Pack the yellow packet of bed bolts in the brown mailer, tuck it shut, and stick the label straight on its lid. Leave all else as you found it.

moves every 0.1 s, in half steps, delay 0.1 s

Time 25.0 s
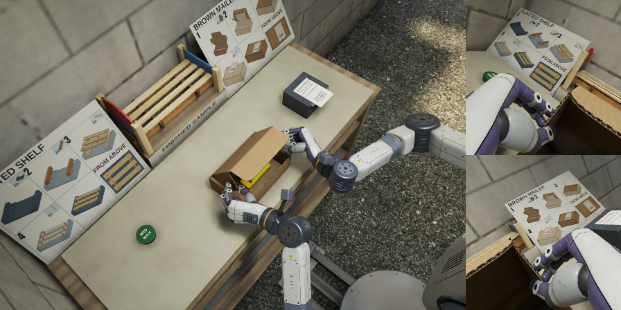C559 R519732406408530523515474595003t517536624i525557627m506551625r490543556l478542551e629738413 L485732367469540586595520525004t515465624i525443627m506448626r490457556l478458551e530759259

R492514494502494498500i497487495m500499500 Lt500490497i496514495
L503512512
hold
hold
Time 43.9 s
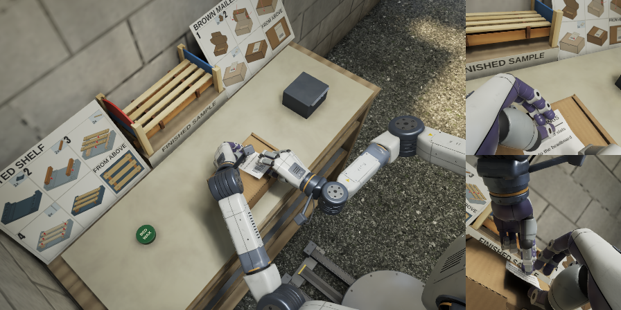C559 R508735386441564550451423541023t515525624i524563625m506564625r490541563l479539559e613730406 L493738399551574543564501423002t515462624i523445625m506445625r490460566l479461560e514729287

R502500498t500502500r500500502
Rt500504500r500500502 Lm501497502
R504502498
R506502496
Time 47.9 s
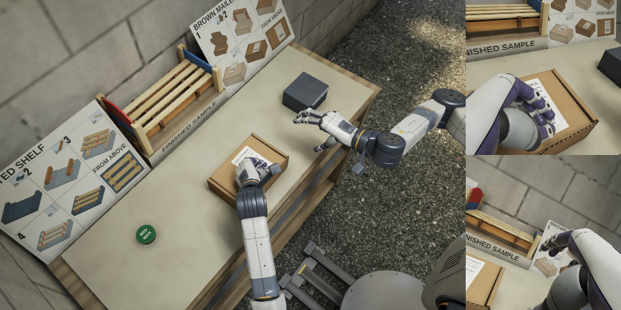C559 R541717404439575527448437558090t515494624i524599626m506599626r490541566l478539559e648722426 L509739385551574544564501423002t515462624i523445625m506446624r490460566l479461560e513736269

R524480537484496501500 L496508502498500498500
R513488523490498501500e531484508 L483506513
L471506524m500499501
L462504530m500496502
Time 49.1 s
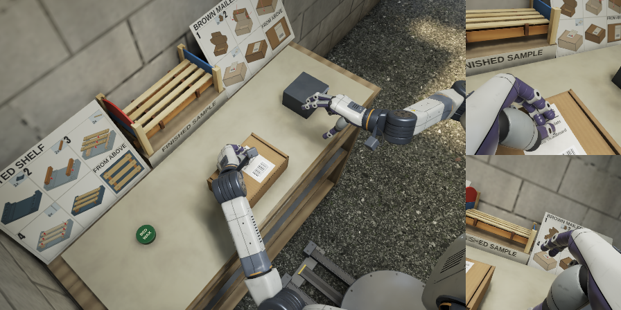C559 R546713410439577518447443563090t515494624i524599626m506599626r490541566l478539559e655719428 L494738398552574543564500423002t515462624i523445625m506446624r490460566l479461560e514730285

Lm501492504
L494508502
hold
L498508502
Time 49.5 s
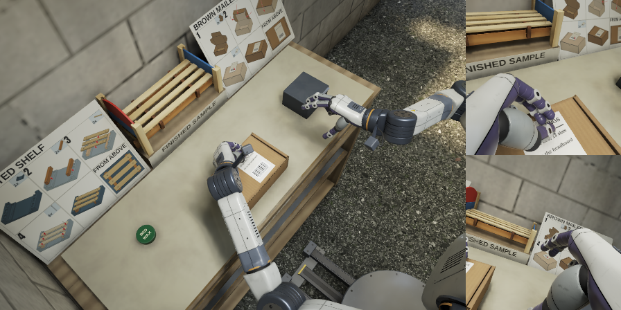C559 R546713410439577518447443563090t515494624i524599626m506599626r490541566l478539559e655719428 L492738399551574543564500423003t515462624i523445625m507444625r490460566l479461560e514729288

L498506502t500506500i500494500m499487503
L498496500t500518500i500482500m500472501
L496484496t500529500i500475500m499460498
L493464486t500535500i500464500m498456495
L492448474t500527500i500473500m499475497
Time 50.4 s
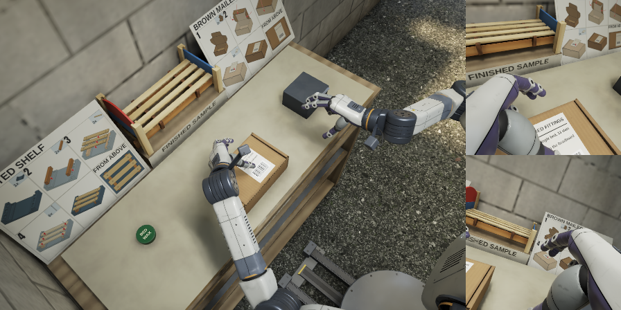C559 R546713410439577518447443563090t515494624i524599626m506599626r490541566l478539559e655719428 L490727391551575543564500424091t515505625i524401625m506397624r490460566l479461560e511725281

L486458407
L488460407
L488460409
L489462415
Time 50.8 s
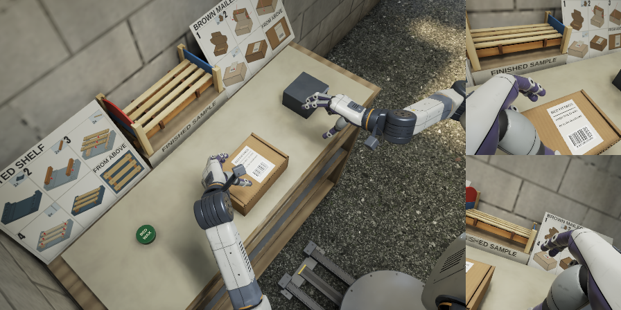C559 R546713410439577518447443563090t515494624i524599626m506599626r490541566l478539559e655719428 L487718372551575543565500424090t515505625i524401625m506400625r490460566l479461560e508723266

L490468430
L493478450
L496490474
hold
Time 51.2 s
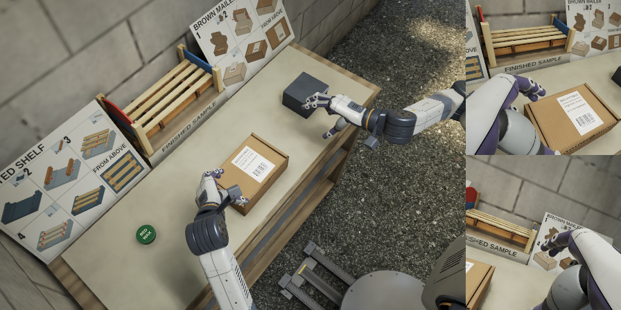C559 R546713410439577518447443563090t515494624i524599626m506599626r490541566l478539559e655719428 L485712358551574543564500424090t515505625i524401625m506400625r490460566l479461560e507721256

L500500500
hold
hold
hold
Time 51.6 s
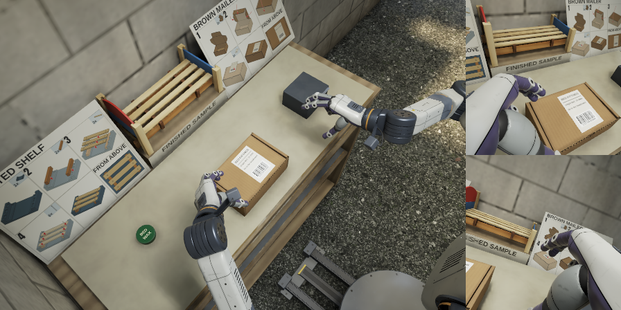C559 R546713410439577518447443563090t515494624i524599626m506599626r490541566l478539559e655719428 L485711356551574543564500423090t515505625i524401625m506400625r490460566l479461560e507721255

hold
hold
hold
hold
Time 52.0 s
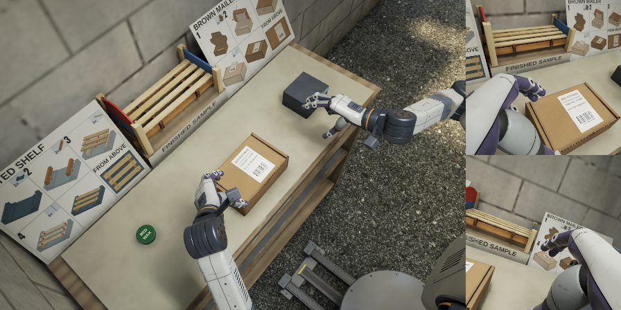C559 R546713410439577518447443563090t515494624i524599626m506599626r490541566l478539559e655719428 L485711356551574543564500423090t515505625i524401625m506400625r490460566l479461560e507721255

done
